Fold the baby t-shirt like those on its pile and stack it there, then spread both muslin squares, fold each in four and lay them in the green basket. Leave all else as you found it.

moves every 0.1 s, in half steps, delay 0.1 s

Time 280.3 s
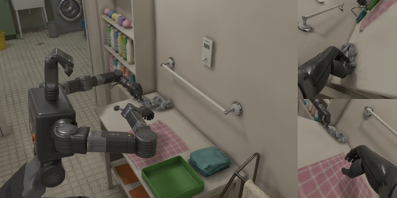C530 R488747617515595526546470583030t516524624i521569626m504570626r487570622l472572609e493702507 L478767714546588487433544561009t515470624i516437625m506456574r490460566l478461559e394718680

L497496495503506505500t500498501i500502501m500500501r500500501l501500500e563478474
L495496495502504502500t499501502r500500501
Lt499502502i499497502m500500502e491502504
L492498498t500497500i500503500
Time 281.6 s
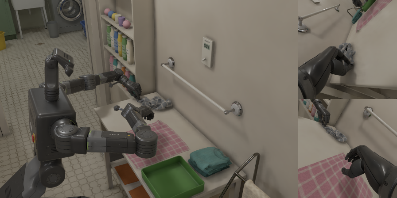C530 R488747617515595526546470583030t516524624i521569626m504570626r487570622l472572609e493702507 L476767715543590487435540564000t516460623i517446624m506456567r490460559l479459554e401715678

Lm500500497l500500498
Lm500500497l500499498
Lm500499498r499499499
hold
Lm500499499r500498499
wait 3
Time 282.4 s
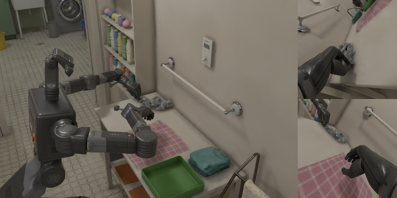C530 R488747617515595526546470583030t516524624i521569626m504570626r487570622l472572609e493702507 L476767715543590487435540564000t516460623i516446624m506455563r490457556l478458551e401715678

L498490498504498503500
L496484497504496503500
L491480494504494503500e438510524
L491480492504494503500e447506518
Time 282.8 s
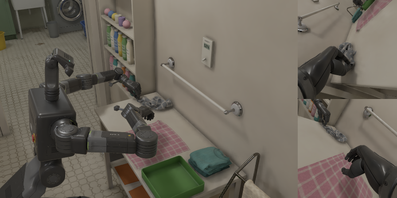C530 R488747617515595526546470583030t516524624i521569626m504570626r487570622l472572609e493702507 L475765715541591490432538563000t516460623i516446624m506455563r490457556l478458551e391716682

L491476492505492505500
L489476492502490509500
L489470492502488509500
L489470492502488509500
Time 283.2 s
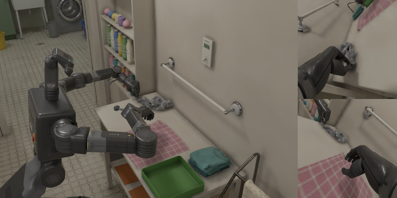C530 R488747617515595526546470583030t516524624i521569626m504570626r487570622l472572609e493702507 L473761714537593495426533559000t516460623i516446624m506455563r490457556l478458551e381714686

L489472494504488509500
L491474494504490509500
L493482494503494505500
hold
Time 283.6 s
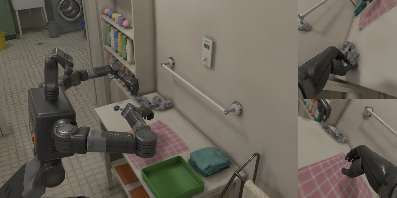C530 R488747617515595526546470583030t516524624i521569626m504570626r487570622l472572609e493702507 L472757714531595499421527555000t516460623i516446624m506455563r490457556l478458551e376711688

hold
hold
L494480499499494504500
L490466500498490510500
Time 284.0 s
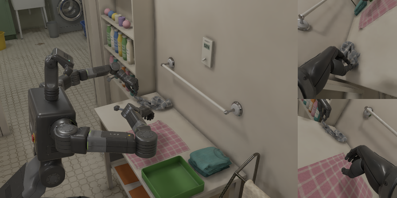C530 R488747617515595526546470583030t516524624i521569626m504570626r487570622l472572609e493702507 L471756713531595499420527554000t516460623i516446624m506455563r490457556l478458551e374711688

L485458501500488510500
L486460499500488510500
L485462501500486510500
L488464500498488512500
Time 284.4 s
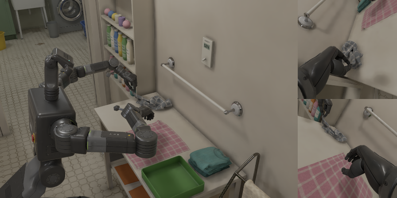C530 R488747617515595526546470583030t516524624i521569626m504570626r487570622l472572609e493702507 L468748714523597501413520546000t515460623i516446624m506455563r490457556l478458551e370706690

L485466501496488509500
L485468501495486505500
L485470501495486505500
L486470499495488505500
